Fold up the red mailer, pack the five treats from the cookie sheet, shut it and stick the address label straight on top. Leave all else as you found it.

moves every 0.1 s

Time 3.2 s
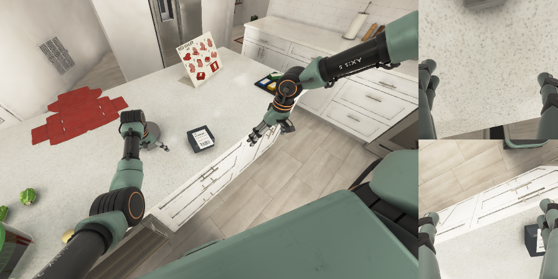C552 R556614343500600500406500467126t500425646i512574647m488574647e596502300 L427656351500600500594500533126t500575645i512426647m488426647e441600272 E480552

R500499498 L499499498t500499500i500501500m500501500
L494493496t500491500i500509500m500509500
L485482494t500488500i500512500m500512500
L483476492505506500500t500489500i500511500m500511500
L486474493511516500500t500492500i500511500m500511500
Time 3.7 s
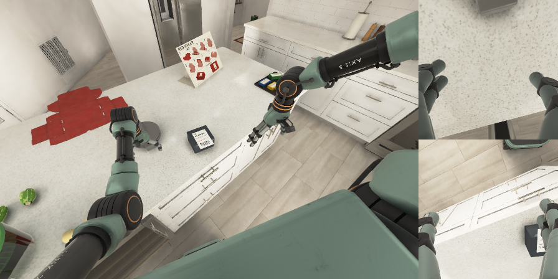C552 R556614343500600500406500467126t500425646i512574647m488574647e596502300 L422649349500600505596499527107t500563646i512438647m488438647e439603270 E480552

L489475493516522502500t500493500i500511500m500511500
L490475494518525504500t500494500i500511500m500511500
L491476495518525505500t500494500i500511500m500511500
L491476496518524507500t500494500i500511500m500511500
L491477496519524509500t500493500i500511500m500511500
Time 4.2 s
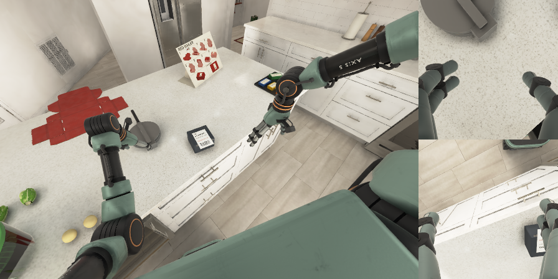C552 R556614344500600500406500467126t500425646i512574647m488574647e596502300 L417635348500593538598507482082t500554646i512455647m488455647e440613258 E480552

L490477496519524510500t500492500i500511500m500511500
L490477497519523512500t500491500i500512500m500512500
L491477497519521513500t500491500i500512500m500512500
L491478497519520515500t500491500i500512500m500512500
L491478498519520517500t500491500i500512500m500512500
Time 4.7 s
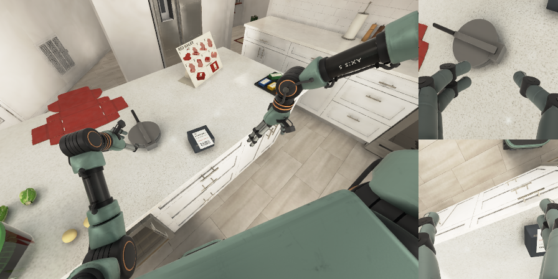C552 R556614344500600500406500467126t500425646i512574647m488574647e596502300 L412623348501574568577542453052t500541646i512472647m488472647e436620246 E480552

L491478498519519518500t500489500i500506500m500506500
L491479498519517518500t500488500i500505500m500505500
L492480499519515520500t500487500
L492480500519514521500t500496499i500505499m500505499
L492480500520513522500t500488496i500511497m500511497
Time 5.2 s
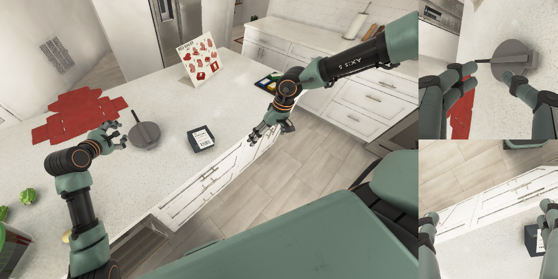C552 R556614344500600500406500467126t500425646i512574647m488574647e596502300 L408611349503546589539581457030t500526646i512479647m488479647e428624233 E480552

L493481500520511522500t500495499i500503499m500503499
L497481502520509523500t500497501i500497501m500497501
L501481504520507525500
L503486504515504518500i500496501m500496501
L502494501507502508500t500501500
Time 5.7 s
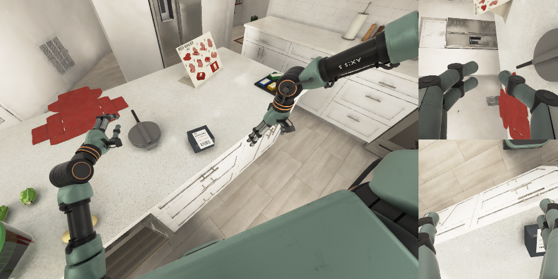C552 R556614344500600500406500467126t500425646i512574647m488574647e596502301 L408602351503517598500598483027t500522646i512479647m488479647e427626225 E480552

hold
hold
hold
hold
hold
L500498498
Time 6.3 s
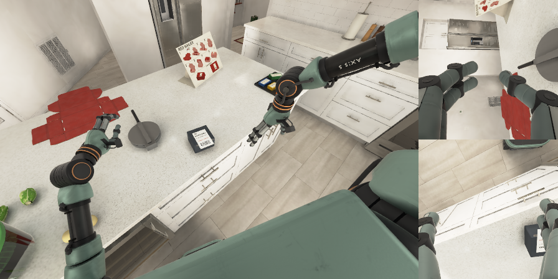C552 R556614344500600500406500467126t500425646i512574647m488574647e596502301 L408602351503517599500599483027t500523646i512479647m488479647e427626224 E480552

hold
hold
L499499498
hold
R498499498
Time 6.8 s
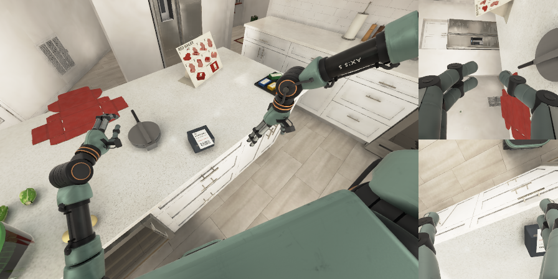C552 R556614344500600500406500467126t500425646i512574647m488574647e596502301 L408602351503517598500599483027t500523646i512479647m488479647e427626224 E480552

R497499498500501502500
R496499497499502503500
R494498497499503505500
R492498497499503506500
R490499497499504507500
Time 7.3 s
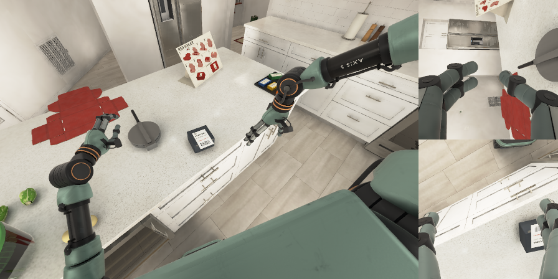C552 R552614343492600498405492471126t500425646i512574647m488574647e598503300 L407602351503517598500599483027t500523646i512479647m488479647e427626224 E480552

R488498497499505508500
R486497497498505509500
R484496497498506510500
R483496498498507511500
R482494499498507513500
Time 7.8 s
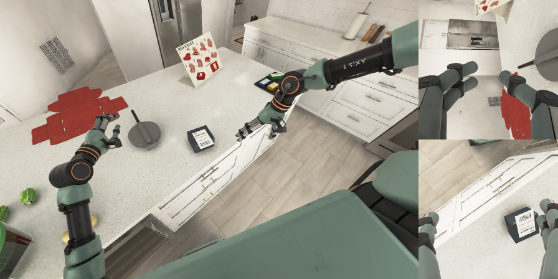C552 R543613343473596497405473483126t500425646i512574647m488574647e601505299 L408602351503517598500599483027t500523646i512479647m488479647e427626224 E480552

R481492500498508514500
R480491502498510515500
R480489504498511516500
R480487506498511517500
R481485508499512517500
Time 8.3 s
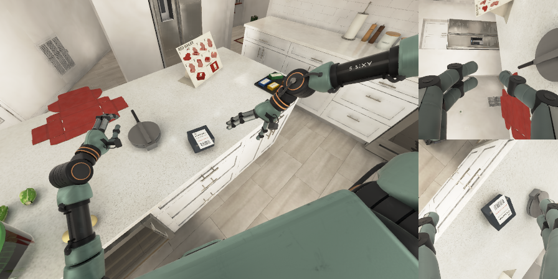C552 R532607346446584501416446502126t500425646i512574647m488574647e607511297 L407602351503517598500599483027t500523646i512479647m488479647e427626224 E480552

R482483510499513517500
R483481512498514518500
R485480515497516519500
R488480517497516518500
R492479519498517518500
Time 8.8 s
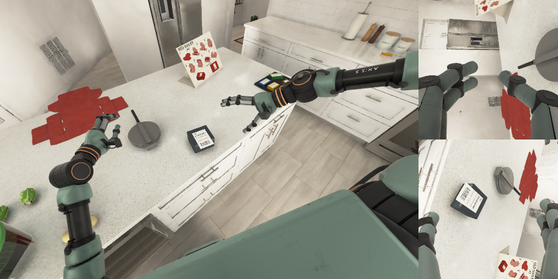C552 R523596355424563517442423526126t500425646i512574647m488574647e613518294 L407602351503517598500599483027t500523646i512479647m488479647e427626224 E480552

R495479521497518518500
R499479522496519519500
R504481524495520518500
R508483524494520518500
R511486524493520517500
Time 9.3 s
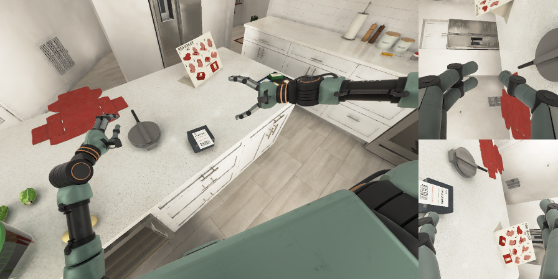C552 R524587368417540539480414546126t500425646i512574647m488574647e620530290 L407602351503517598500599483027t500523646i512479647m488479647e427626224 E480552

R514489523491520516500
R516493522490521516500
R518498519489520516500e508526492
R519502517487519516500e506523493
R520507514485518515500
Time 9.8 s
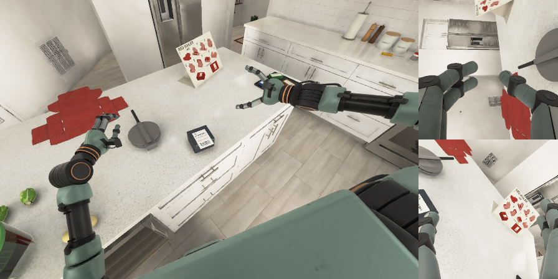C552 R534585382428527564530429563126t500425646i512574647m488574647e624542287 L407602351503517598500599483027t500523646i512479647m488479647e426626224 E480552

R519511510483518515500
R516514506482516515500
R513518502481514515500e502528492
R509520499480511515500e500530492
R505522495479509514500e499530492
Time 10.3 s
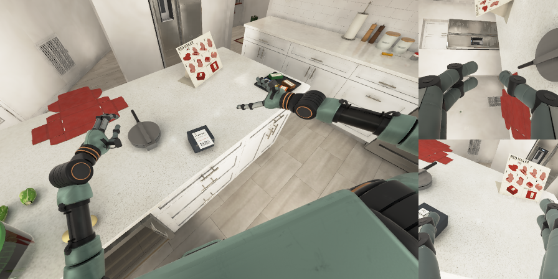C552 R542595386438533571563467571126t500425646i512574647m488574647e625557282 L407602351503517598500599483027t500523646i512479647m488479647e426626224 E480552

R501523492480507512500e497531492
R499524490483503509500e495534492
R497523490489497502500
R496519491497491495500
R496515493503488491500
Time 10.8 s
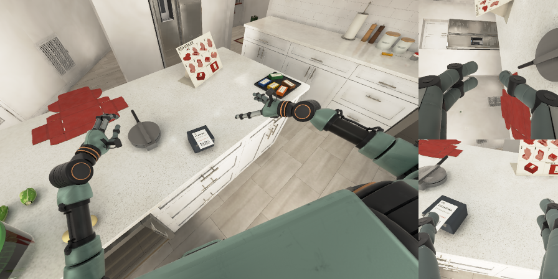C552 R541608382434544561561484578126t500425646i512574647m488574647e622575279 L407602351503517598500599483027t500523646i512479647m488479647e426626224 E480552

R495512495506487490500
R494510495508486489500
R493509494510485489500
R492508493510484490500
R490507492510484492500
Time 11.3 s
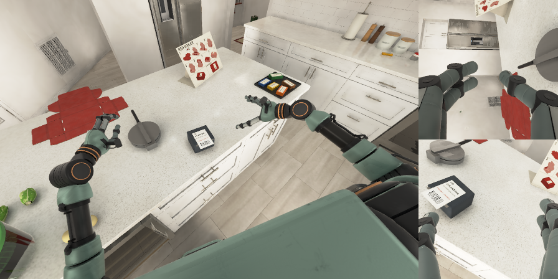C552 R537614379427548549533462587126t500425646i512574647m488574647e616587279 L407602351503517598500599483027t500523646i512479647m488479647e427626224 E480552

R488505491511483493500
R487504490511482494500
R486503490512482496500
R485502490512482497500
R484500489513482498500
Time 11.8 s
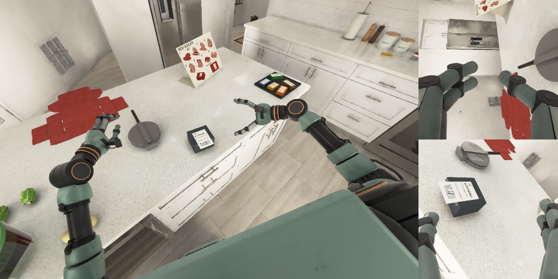C552 R529617374417545533500442581126t500425646i512574647m488574647e609596281 L407602351503517598500599483027t500523646i512479647m488479647e427626224 E480552

R484499488513483499500
R483498488513483500500
R484497488513483500500
R484496488514484501500
R485495488514485502500
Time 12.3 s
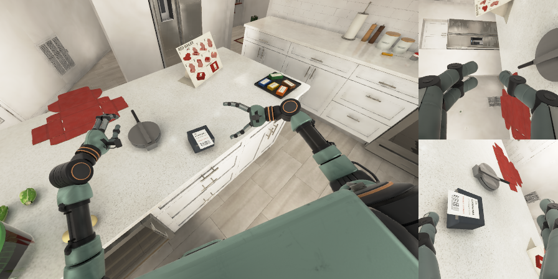C552 R521616368410539518479425562126t500425646i512574647m488574647e601603283 L407602351503517598500599483027t500523646i512479647m488479647e427626224 E480552

R486494489513485503500
R486494489513486504500
R486493489513487504500
R487493488512487504500
R488493489512488505500
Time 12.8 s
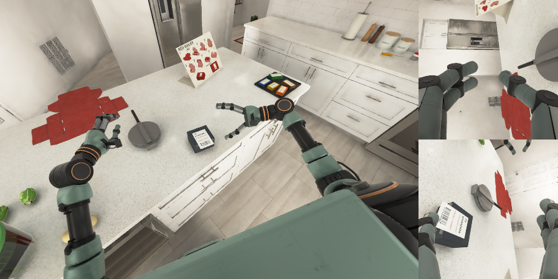C552 R513613362404529500472410533126t500425646i512574647m488574647e593607286 L408602351503517598500599483027t500523646i512479647m488479647e427626224 E480552

R489494490511489505500
R491493490511490504500
R492493491510492504500
R492494492509492505500
R492494492508493505500
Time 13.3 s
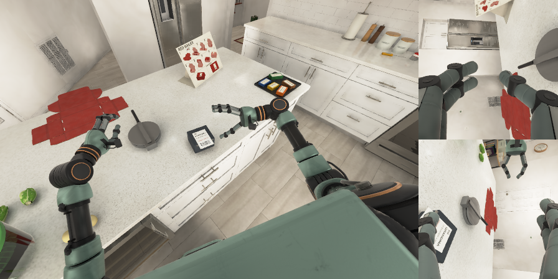C552 R508609357403522489477403511126t500425646i512574647m488574647e587610288 L408602351503517598500599483027t500523646i512479647m488479647e427626224 E480552

R494494493507494504500
R495495494507495503500
R496496494506495503500
R496497495504496502500
R497497496503497502500
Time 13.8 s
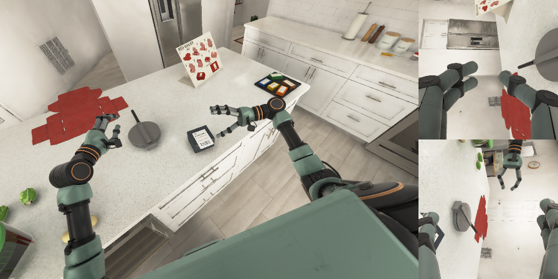C552 R506608355403518483482402499126t500425646i512574647m488574647e584611289 L408602351503517598500599483027t500523646i512479647m488479647e427626224 E480552

R498497497
R499498498501499501500
hold
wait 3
R500498498
R500498497
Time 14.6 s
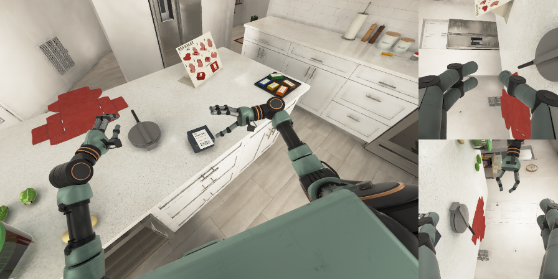C552 R506607354403517481483401497126t500425646i512574647m488574647e583611290 L408602351503517598500599483027t500523646i512479647m488479647e427626224 E480552

hold
hold
hold
E510500
E533501
E560502
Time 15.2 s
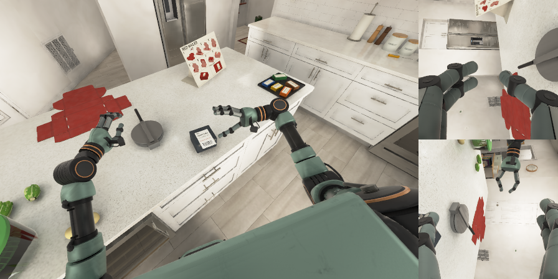C552 R511607354403517486483401498126t500425646i512574647m488574647e586611285 L413602354508517598499599483027t500523646i512479647m488479647e427626227 E483552

E573502
E565501
hold
hold
hold
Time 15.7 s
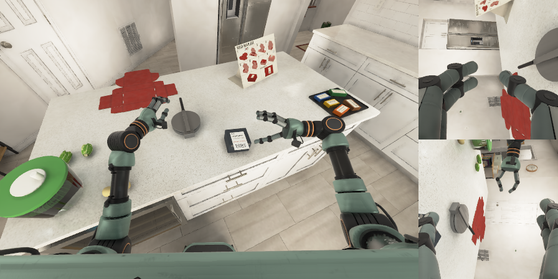C552 R547607345402517514483401503126t500425646i512574647m488574647e599611258 L453602373535517592494599484027t500523646i512479647m488479647e430626248 E500552

hold
hold
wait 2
B500501500
B498505499
B495511498
